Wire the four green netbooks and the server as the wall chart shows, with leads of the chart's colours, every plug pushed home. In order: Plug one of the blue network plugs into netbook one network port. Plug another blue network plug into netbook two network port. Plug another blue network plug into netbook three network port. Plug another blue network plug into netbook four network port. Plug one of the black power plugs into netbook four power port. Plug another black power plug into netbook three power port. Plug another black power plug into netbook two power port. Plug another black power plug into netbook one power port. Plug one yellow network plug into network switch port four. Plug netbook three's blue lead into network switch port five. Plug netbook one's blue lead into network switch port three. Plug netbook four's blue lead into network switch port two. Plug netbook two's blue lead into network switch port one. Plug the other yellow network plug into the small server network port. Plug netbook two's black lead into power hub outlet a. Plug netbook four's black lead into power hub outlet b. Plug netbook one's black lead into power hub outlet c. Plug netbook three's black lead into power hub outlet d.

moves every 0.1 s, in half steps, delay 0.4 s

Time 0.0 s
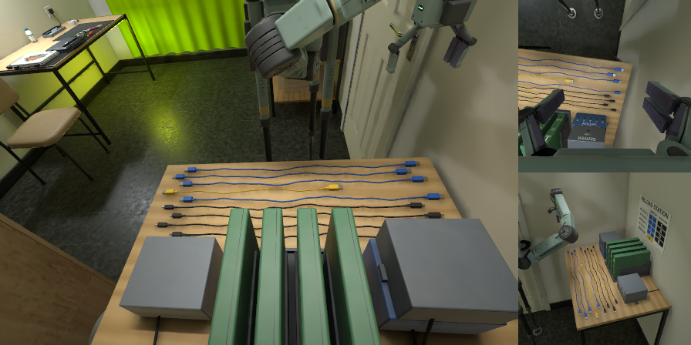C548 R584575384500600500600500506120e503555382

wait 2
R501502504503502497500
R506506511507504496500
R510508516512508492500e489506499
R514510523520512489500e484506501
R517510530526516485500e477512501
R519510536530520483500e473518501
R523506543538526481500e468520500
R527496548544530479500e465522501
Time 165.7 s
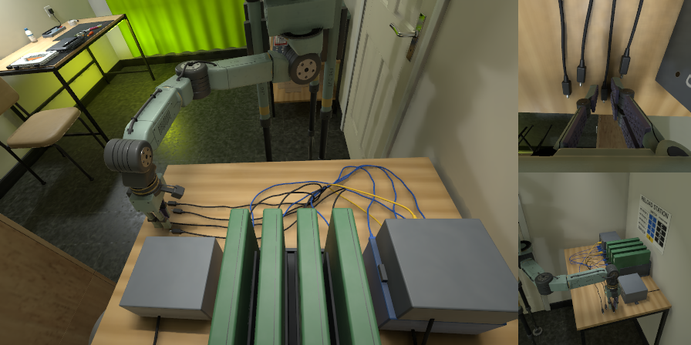C548 R419643339487599500497500400021e441590427

hold
R500502500500500500479
hold
hold
hold
hold
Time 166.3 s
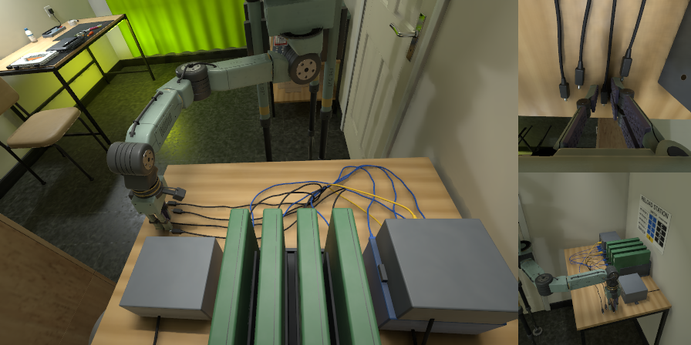C548 R419645338487599500497500400021e441591427

hold
hold
hold
R502492499
R502478499
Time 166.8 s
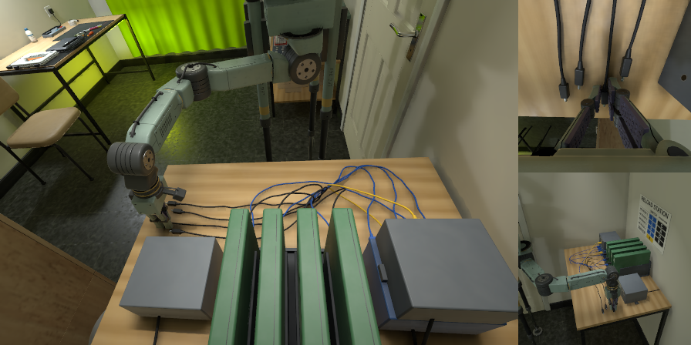C548 R419645338487599500497500400011e441591427

R510466499500490500500
R525462498500474500500e501476508
R537468496500458500500e499478509
R540482495502452499500e499490509
R542492494502450499500e498500507
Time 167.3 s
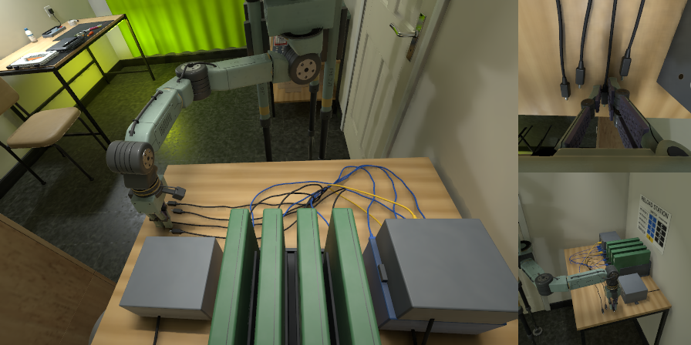C548 R419643338487599500497500400011e441590427

R544496493500450500500e497504510
R545496495500448500500e497502510
R545496495500448500500e497502505
R543496496501450497500e499502503
R545498495501448497500e499504503
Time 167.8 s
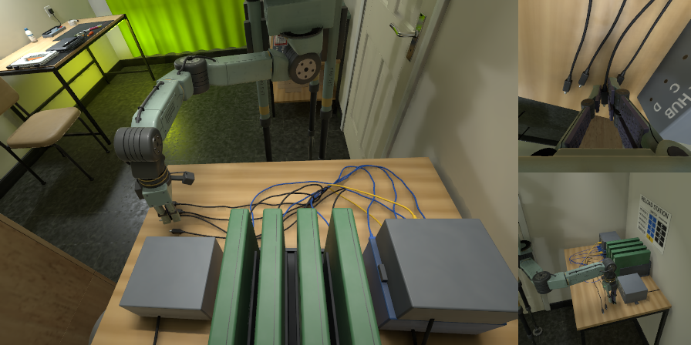C548 R428637337488599496532500405011e441586429

R545500495499448498500e499504503
R545500495500450500500
R545500495500448500500
R547500495500448500500
R542500494500450500500
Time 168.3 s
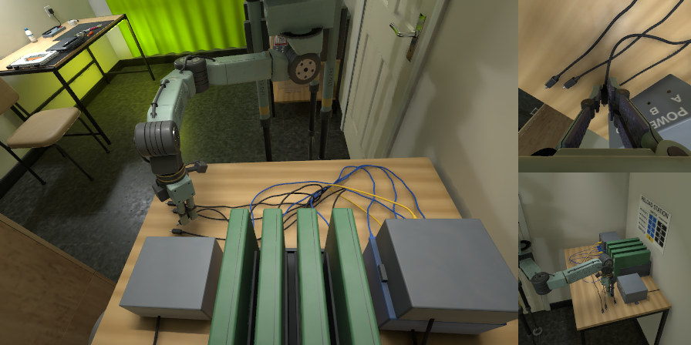C548 R439636336491599491571500430011e440587431

R542500492499452498500e502504489
R536502488501458497500e504498488
R526504483500470500500e506500481
R514504480500482500500
R506504481500492500500
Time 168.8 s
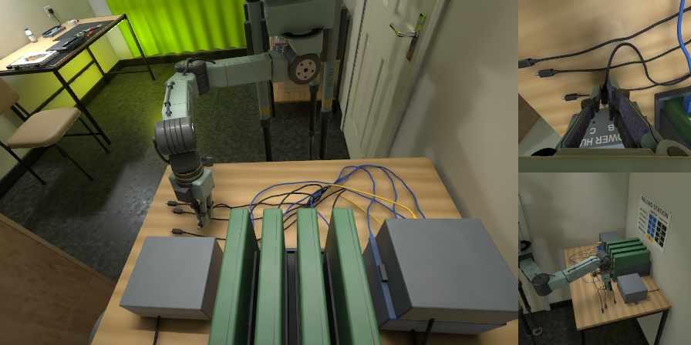C548 R451636335495599488595501470011e440589430

R502502482
R500502487
R499500492498500501500
R499500496
hold
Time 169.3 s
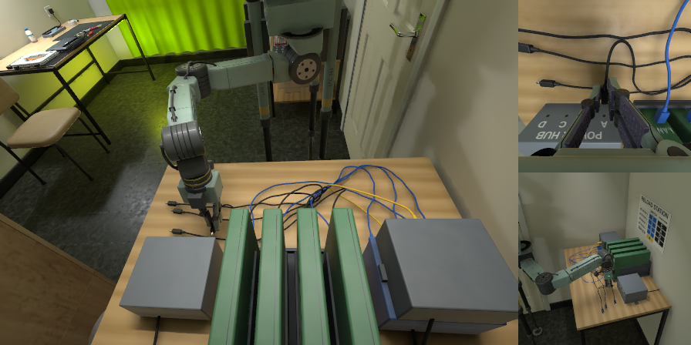C548 R457637330499599488600500494011e441590426

hold
R499500498
R500500494
R499500490
R498500488
R498498488
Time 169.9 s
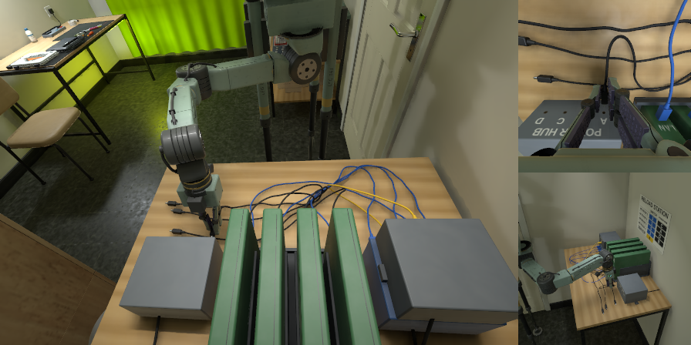C548 R457637328499599487600500494011e442590424

R498498488
R501500489
R499500490
R499500490
R499500492
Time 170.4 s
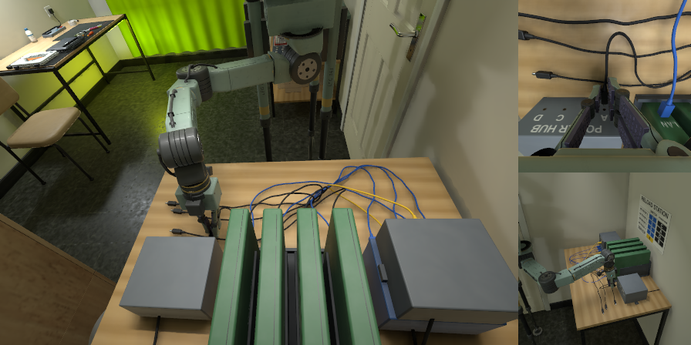C548 R457637326499599487600500494011e443590422

R499498490
R498498488
R499498485
R499498484
R499500484
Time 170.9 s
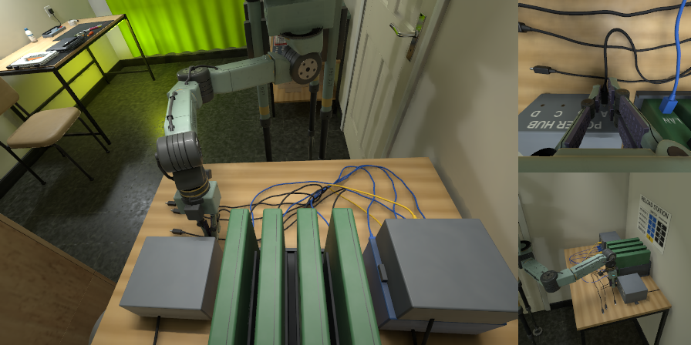C548 R456637324499599488600500494011e444590420

R499500484
hold
hold
R499500496
R501500502
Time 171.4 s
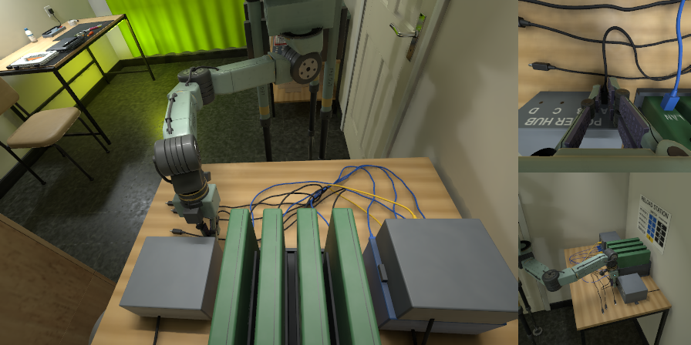C548 R456637322499599488600500494011e445590417

R499498503
R499498503
hold
R501498502
R501498502500500500510
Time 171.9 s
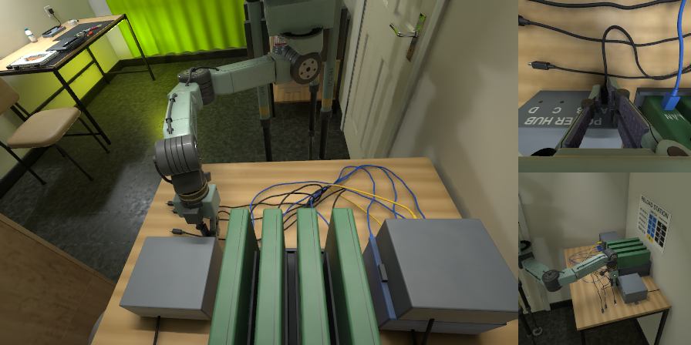C548 R456637322499599487600500494011e445590418

hold
hold
hold
R500498500
R499486504e501482502
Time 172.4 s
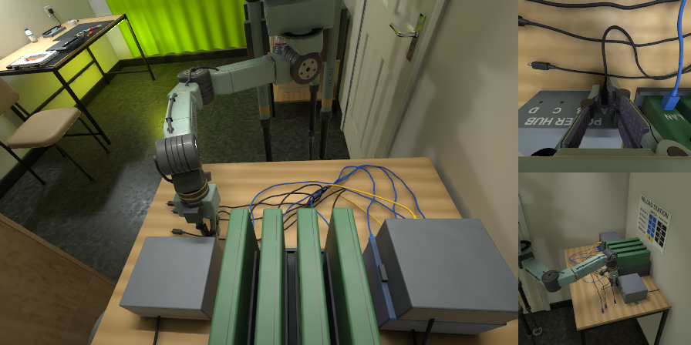C548 R456637322499599487600500494015e445590418

R498470511500502500500e499474509
R490454533500516500500e491476524
R482446553500530500500e485474543
R471456558502542499500e484474552
R465472552502548499500e487478549
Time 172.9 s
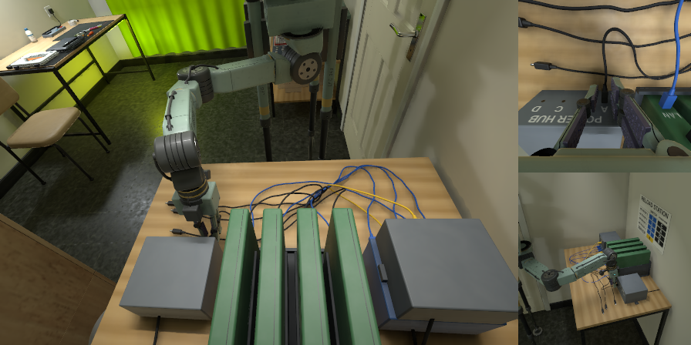C548 R456635323499599487600500494021e445589419

R462486543502552499500
R463496534502552499500
R464498525500550500500
R462500524500550500500
R464500525500550500500e496492520
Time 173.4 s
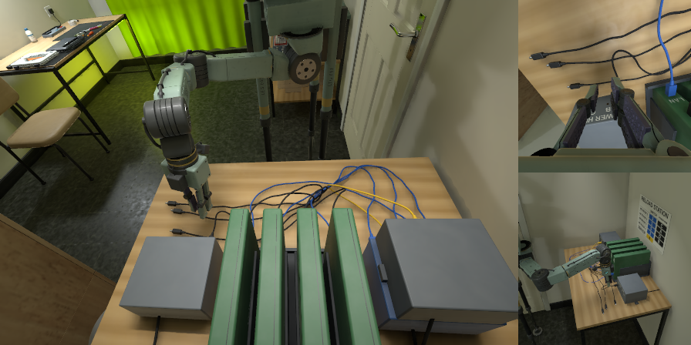C548 R450624335495599488592500462021e441582429

R462500525500552500500e498484520
R462500525500552500500
R462500524500550500500
R462500524500552500500
R464500525500550500500
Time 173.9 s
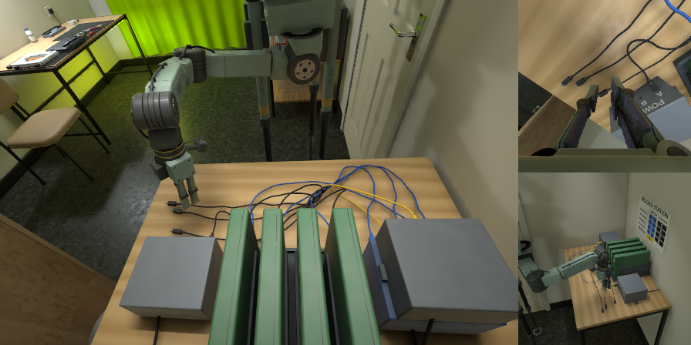C548 R440624342491599492565500424021e440581435

R464500525500550500500e499490511
R462500525500550500500e499490511
R467500522500546500500e500492506
R472500518500540500500
R479500513500528500500
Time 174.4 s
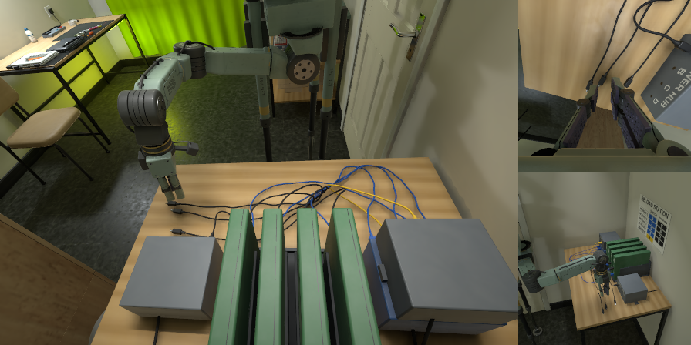C548 R430624349488599497524500403021e439579440

R486500509500518500500
R492500507500512500500
R495500504500508500500
hold
hold
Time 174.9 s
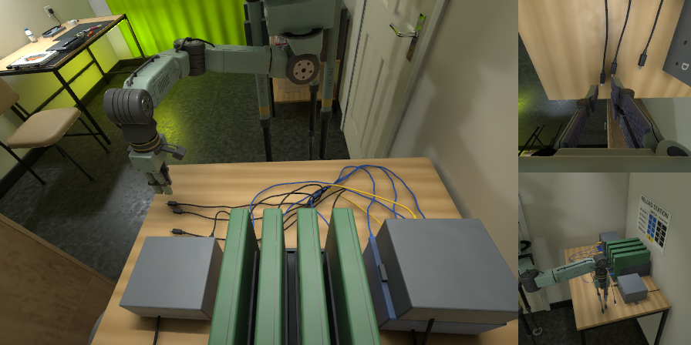C548 R423624354488599501490499401021e439578442

hold
R499516503
R497536505502498499500
R498556507502496499500e493524511
R497566505500496500500e493526511
